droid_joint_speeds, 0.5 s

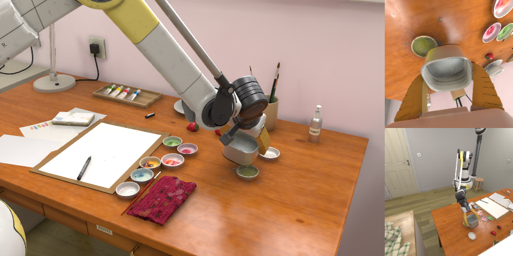R joints 18 63 143 33 69 -38, 769 -95 74, 49 38 -79, -32 92 24, 93. Torso joints 139. Camera -2 -687 635, 61 63 -47, 72 -69 0

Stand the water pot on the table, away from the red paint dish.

[0.04, -0.04, 0.00, -0.03, 0.01, 0.00, 0.24, 0.000]
